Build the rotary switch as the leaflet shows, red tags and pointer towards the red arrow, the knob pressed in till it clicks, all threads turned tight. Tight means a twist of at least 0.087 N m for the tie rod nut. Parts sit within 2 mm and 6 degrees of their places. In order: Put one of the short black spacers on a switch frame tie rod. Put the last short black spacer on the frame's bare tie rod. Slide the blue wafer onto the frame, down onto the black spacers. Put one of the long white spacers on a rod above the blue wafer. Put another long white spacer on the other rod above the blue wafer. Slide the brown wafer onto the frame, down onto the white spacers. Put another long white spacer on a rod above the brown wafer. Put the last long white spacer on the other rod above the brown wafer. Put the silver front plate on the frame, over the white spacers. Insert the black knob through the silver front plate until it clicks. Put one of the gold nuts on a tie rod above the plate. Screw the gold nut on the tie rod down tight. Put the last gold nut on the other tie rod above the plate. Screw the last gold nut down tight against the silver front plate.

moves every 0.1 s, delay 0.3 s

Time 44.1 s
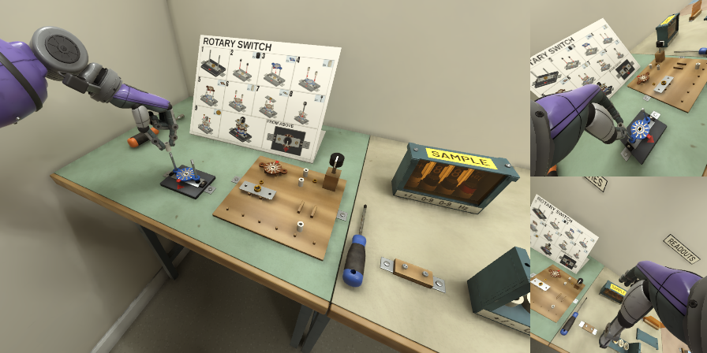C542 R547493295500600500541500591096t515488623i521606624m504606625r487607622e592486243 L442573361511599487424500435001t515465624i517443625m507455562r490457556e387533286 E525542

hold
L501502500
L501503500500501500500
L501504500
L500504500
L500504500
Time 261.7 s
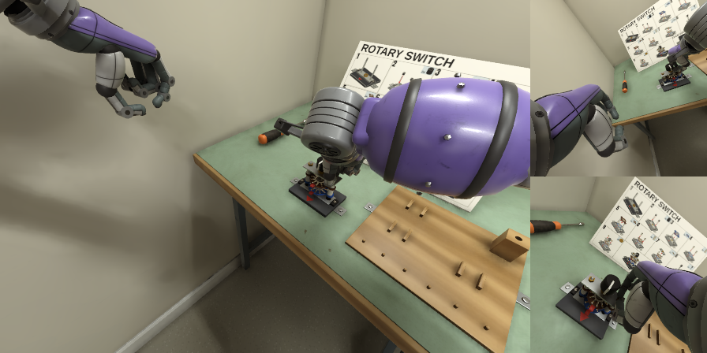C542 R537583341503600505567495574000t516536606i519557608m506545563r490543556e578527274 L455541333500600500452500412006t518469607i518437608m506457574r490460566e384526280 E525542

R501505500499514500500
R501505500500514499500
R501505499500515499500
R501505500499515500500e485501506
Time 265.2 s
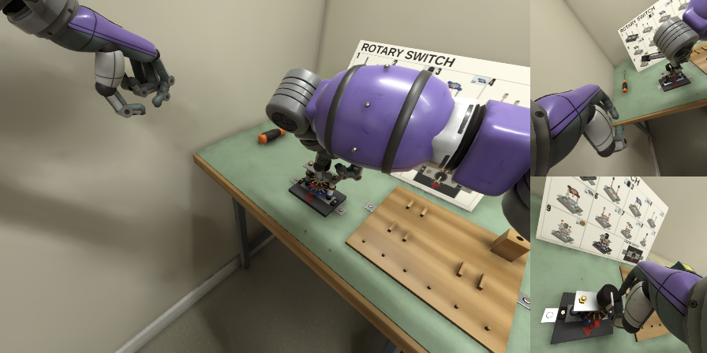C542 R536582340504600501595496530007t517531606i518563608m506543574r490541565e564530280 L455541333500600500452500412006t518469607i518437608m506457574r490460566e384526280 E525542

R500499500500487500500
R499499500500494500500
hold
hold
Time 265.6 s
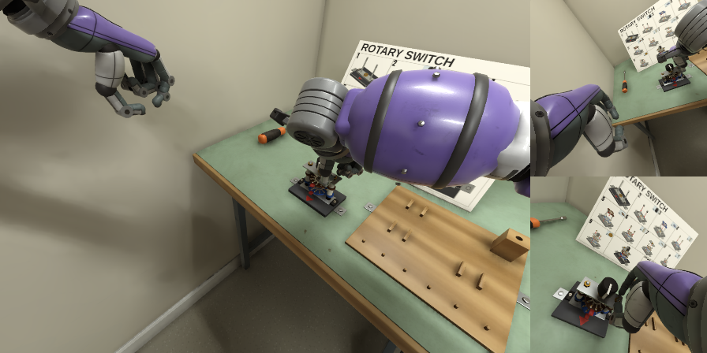C542 R536582340504600503576495564007t518531606i518563608m506543574r490540566e574527276 L455541333500600500452500412006t518469607i518437608m506457574r490460566e384526280 E525542

hold
R501501500500494500500
R501501500500487500500
R501502501501476500500
R501502502501467501500e529498482
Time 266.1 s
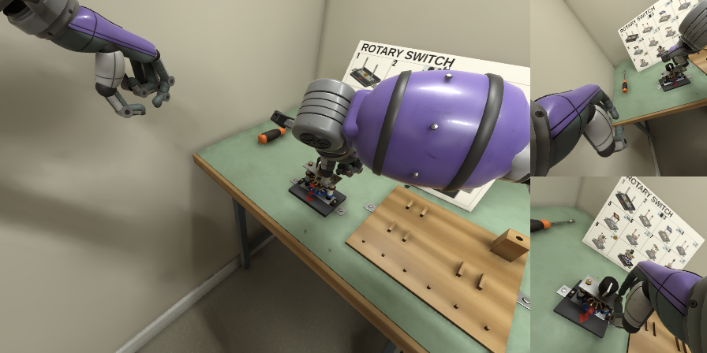C542 R536582340504600503573495569007t518531606i518563608m506543574r490540566e576527275 L455541333500600500452500412006t518469607i518437608m506457574r490460566e384526280 E525542

R502503501500465501500
R502502501500469500500
R500502501501479500500
R500503501501488500500
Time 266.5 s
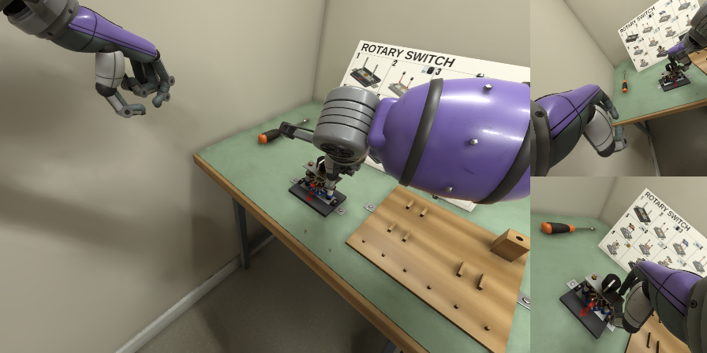C542 R536582341502600505548495588007t518531606i518563608m506543574r490540566e584527271 L455541333500600500452500412006t518469607i518437608m506457574r490460566e384526280 E525542

R500503500500495501500
hold
hold
R501504500t500502501i501497500
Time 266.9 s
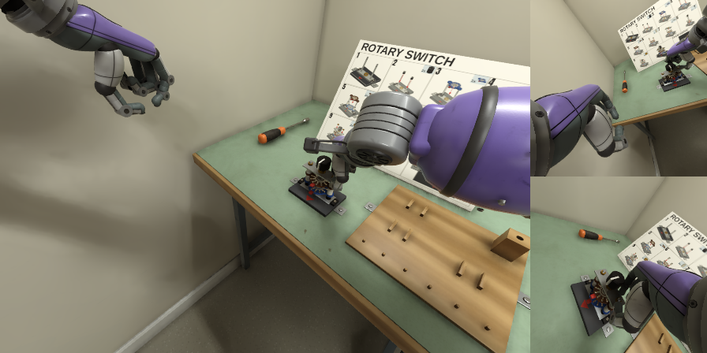C542 R537583341501600506517494598006t518532606i518563608m506543574r490540566e590527266 L455540333500600500452500412006t518469607i518437608m506457574r490460566e384526280 E525542

R501506500t500504501i501495500
hold
Ri500495500
Ri500495500
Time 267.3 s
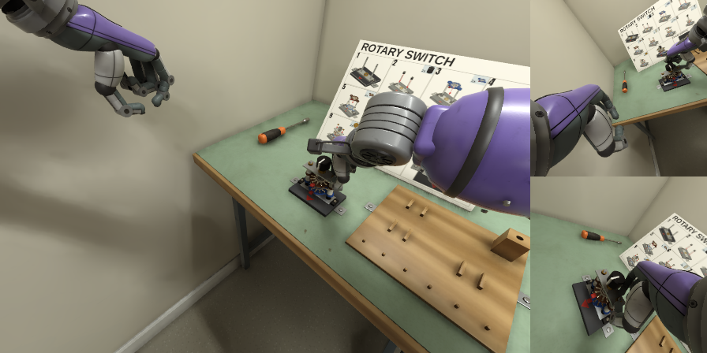C542 R537583341500600506515494599005t518532606i518562608m506543574r490540566e591528266 L455540333500600500452500412006t518469607i518437608m506457574r490460566e384526280 E525542

Rt500496501
Rt501509495i502490494m500500499r500500499
Rt503521487i505481486m500500497r500500497
Rt505530479i507475478
Rm500500497r500500497
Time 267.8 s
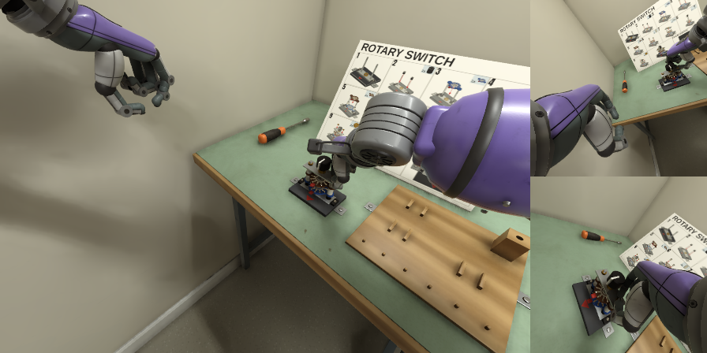C542 R537583341500600506516494599000t518535606i519556608m506543574r490540566e591528266 L455540333500600500452500412006t518469607i518437608m506457574r490460566e384526280 E525542

Rt505530477i507473476m500500497r500500497
Rt505530477m500500497
Rm500500497r500500497
hold
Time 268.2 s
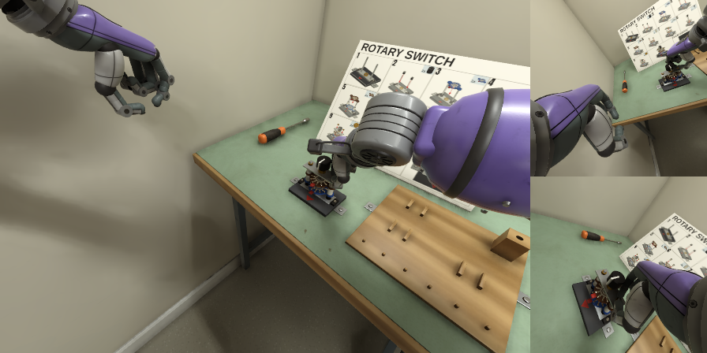C542 R537583341500600506515494599000t518535605i519556608m507543571r490540563e591528266 L455540333500600500452500412006t518469607i518437608m506457574r490460566e384526280 E525542

Ri507472475m500500497r500501497
hold
hold
Rm500501498r500501499
hold
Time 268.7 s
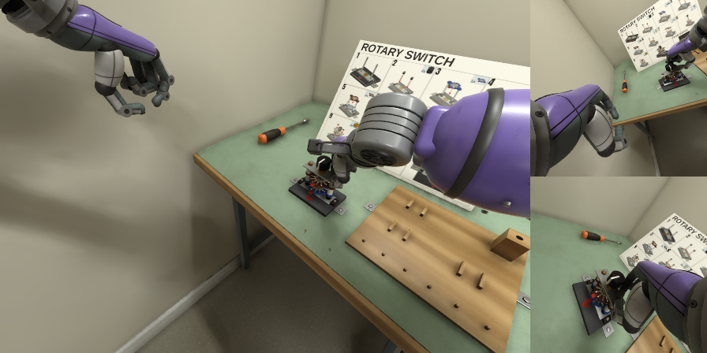C542 R537583341500600506515494599000t518536606i519557608m507543567r490540559e591528266 L455540333500600500452500412006t518469607i518437608m506457574r490460566e384526280 E525542

hold
R501506501499506499500m500501499r500501499
R501506501499511499500
R501506501499514500500e491499507
R501506500499514500500
R501506500499515500500
R501506500499514500500
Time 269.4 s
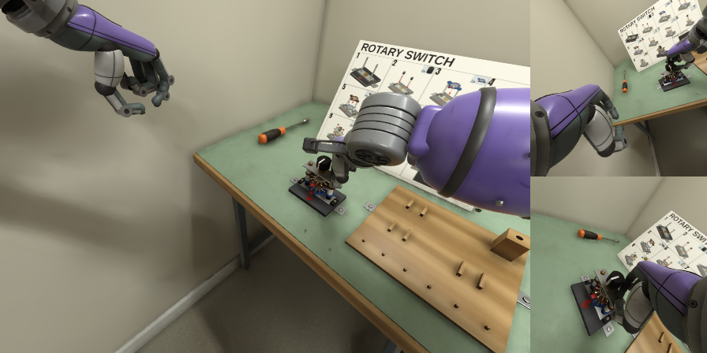C542 R537583341501600506522494597000t517536606i519557608m507545563r490542556e590528267 L455540333500600500452500412006t518469607i518437608m506457574r490460566e384526280 E525542

R501506500500514500500
R501506500500514500500
R502506500499512500500
R502506500499508500500
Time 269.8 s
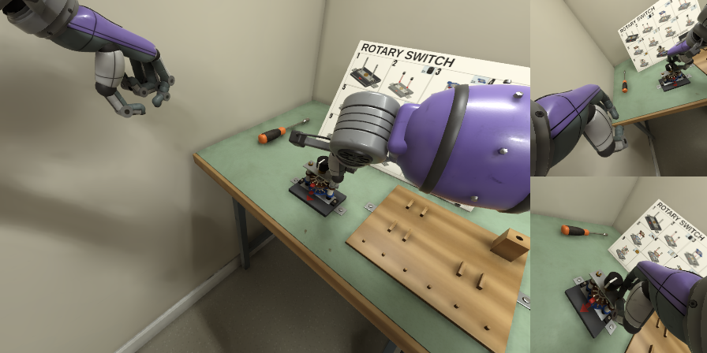C542 R537583341501600506538494592000t516536606i519557608m507545563r490543556e586527270 L455540333500600500452500412006t518469607i518437608m506457574r490460566e384526280 E525542

R502506500499506500500
R501506500499506500500
R501506500499506500500
R501501501500498500500
